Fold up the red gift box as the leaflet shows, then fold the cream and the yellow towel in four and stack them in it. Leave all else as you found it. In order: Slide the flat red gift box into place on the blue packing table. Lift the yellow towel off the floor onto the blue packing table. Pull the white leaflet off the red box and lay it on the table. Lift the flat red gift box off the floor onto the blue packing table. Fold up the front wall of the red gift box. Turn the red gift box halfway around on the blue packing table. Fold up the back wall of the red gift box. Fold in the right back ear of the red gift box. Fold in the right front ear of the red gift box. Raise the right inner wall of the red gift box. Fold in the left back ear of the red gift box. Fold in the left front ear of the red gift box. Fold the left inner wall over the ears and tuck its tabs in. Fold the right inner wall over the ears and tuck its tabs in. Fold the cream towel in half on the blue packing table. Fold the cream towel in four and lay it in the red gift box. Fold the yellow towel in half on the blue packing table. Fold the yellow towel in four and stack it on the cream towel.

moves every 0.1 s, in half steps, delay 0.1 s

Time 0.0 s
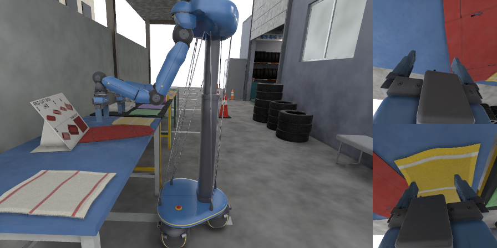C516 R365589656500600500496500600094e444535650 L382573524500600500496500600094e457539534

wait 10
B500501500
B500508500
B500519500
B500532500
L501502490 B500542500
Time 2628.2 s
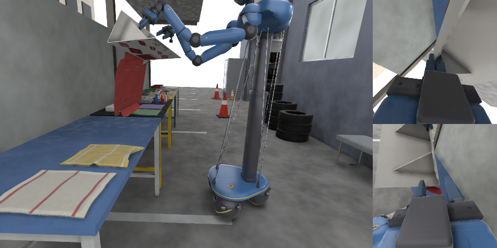C516 R445439661448543426416458535050e521479711 L420436599440569460580553472007e513450620

hold
hold
hold
hold
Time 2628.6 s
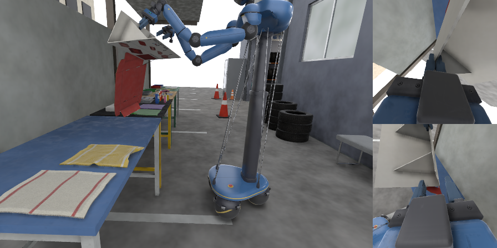C516 R445439661448543426416458535050e521479711 L420436599440569460580553472007e513450620

hold
hold
hold
hold
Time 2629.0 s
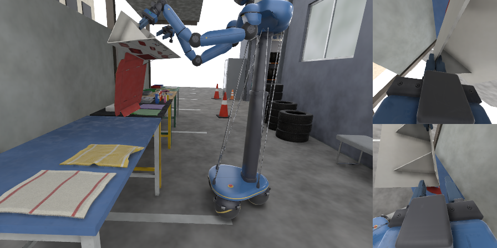C516 R445439661448543426416458535050e521479711 L420436599440569460580553472007e513450620

hold
hold
hold
hold
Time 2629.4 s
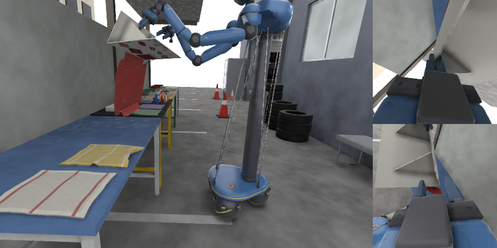C516 R445439661448543426416458535050e521479711 L419436599440569460580553472007e513450620

hold
hold
hold
hold
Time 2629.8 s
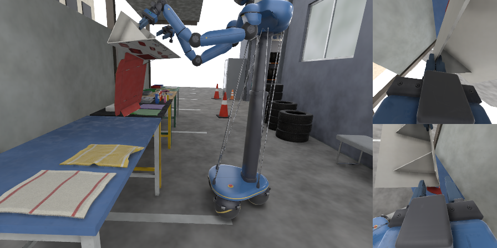C516 R445439661448543426416458535050e521479711 L420436599440569460580553472007e513450620

hold
hold
hold
hold
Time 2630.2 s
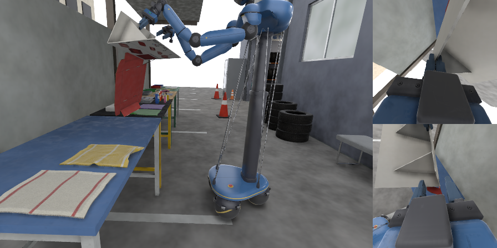C516 R445439661448543426416458535050e521479711 L419436599440569460580553472007e513450620

hold
hold
hold
hold
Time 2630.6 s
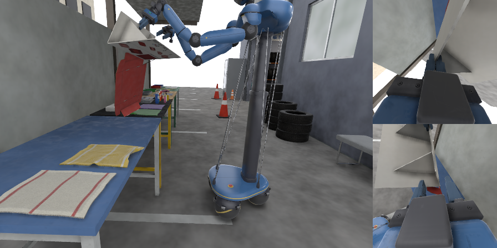C516 R445439661448543426416458535050e521479711 L419436599440569460580553472007e513450620

hold
hold
hold
L503496501500500500500
hold
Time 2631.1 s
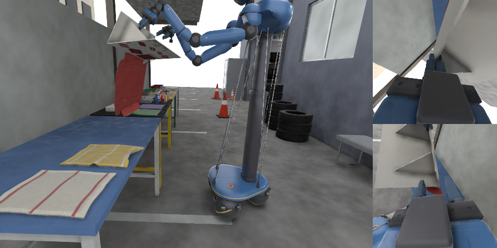C516 R445439661448543426416458535050e521479711 L420436599441570460581552471004e513450620

hold
hold
hold
hold
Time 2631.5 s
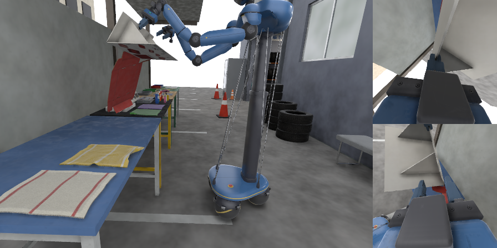C516 R445439661448543426416458535050e521479711 L419436599441570460580552472003e513450620

hold
hold
hold
R497500488502502499500
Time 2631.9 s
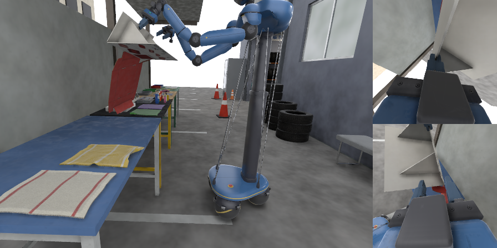C516 R445439661448543426416458535050e521479711 L420436599440570460580552472003e513449620

R489502476505504497500
R488502470510506496500
R487506468510506496500
R480514465
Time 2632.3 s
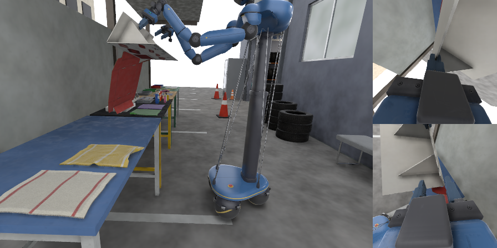C516 R442440655446548431416458535050e520476706 L419436599440570460580552472003e513449620

R474522462
R470528460
R470528460
R469528458
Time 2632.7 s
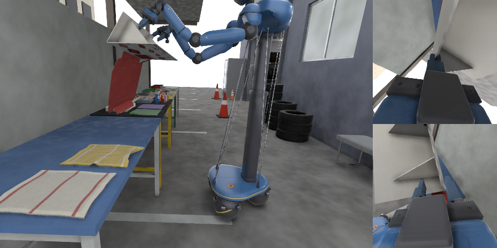C516 R435446646447549431416458535050e520474701 L419436599441570460580552472003e513449620

R471526462
R485516476
hold
hold
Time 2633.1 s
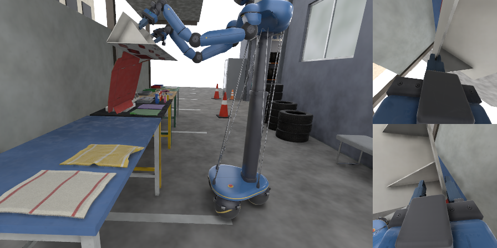C516 R430450640446549431416458535050e520473699 L419436599441570460580552472003e513450620

hold
hold
hold
R502498499500500500460
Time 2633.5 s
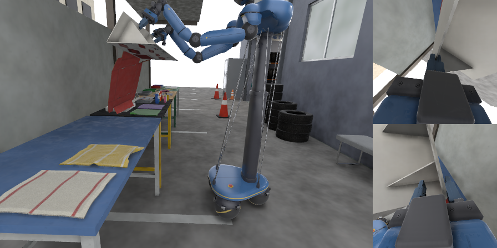C516 R431450641446549431416458536050e520473699 L420436599440569460580552472003e513450620

R502498499500500500460
R502498499500500500460
hold
R504498500500500500462
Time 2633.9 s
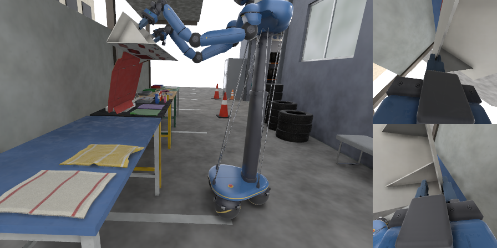C516 R430450640446549431416458536024e520473699 L420436599440569460580552470004e513450619

hold
hold
hold
hold
